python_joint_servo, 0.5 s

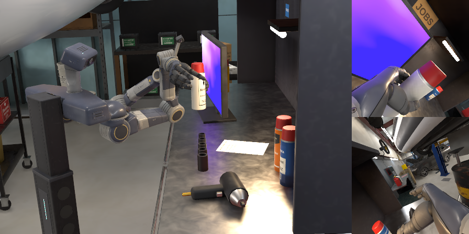R joints 6 97 23 98 -107 -74 61, 222 -564 1456, 21 -90 -37, -94 -30 19, 94, tips 15 -9 124, 21 98 127, 4 102 126, -13 103 121, -27 98 106. L joints -12 87 -49 61 -93 41 -114, 481 -306 1344, -44 -89 -14, -90 44 0, 57, tips 15 -14 124, 20 -86 126, 3 -86 125, -13 -86 122, -27 -87 110. Torso joints 600. Camera -929 -1738 1822, 63 71 -30, 74 -67 -5
right.servo_j([0.097, 1.687, 0.397, 1.709, -1.875, -1.299, 1.065])
right.gripper.move(0.094)
right.move_thumb(0.015, -0.009, 0.124)
right.move_index(0.021, 0.098, 0.127)
right.move_middle(0.004, 0.102, 0.126)
right.move_ring(-0.013, 0.103, 0.121)
right.move_little(-0.027, 0.098, 0.106)
left.servo_j([-0.206, 1.510, -0.863, 1.065, -1.620, 0.720, -1.990])
left.gripper.move(0.057)
left.move_thumb(0.015, -0.014, 0.124)
left.move_index(0.020, -0.086, 0.126)
left.move_middle(0.003, -0.086, 0.125)
left.move_ring(-0.013, -0.086, 0.122)
left.move_little(-0.027, -0.087, 0.110)
torso.move(0.600)

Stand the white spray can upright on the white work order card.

right.servo_j([0.496, 1.663, 0.502, 1.415, -1.959, -1.220, 1.406])
right.move_thumb(0.015, -0.009, 0.125)
right.move_index(0.021, 0.102, 0.125)
right.move_little(-0.028, 0.101, 0.104)
left.servo_j([-0.206, 1.517, -0.861, 1.064, -1.617, 0.724, -1.989])
left.gripper.move(0.042)
left.move_thumb(0.017, -0.049, 0.115)
left.move_index(0.020, -0.065, 0.124)
left.move_middle(0.004, -0.073, 0.123)
left.move_ring(-0.013, -0.082, 0.122)
left.move_little(-0.028, -0.088, 0.110)
torso.move(0.598)
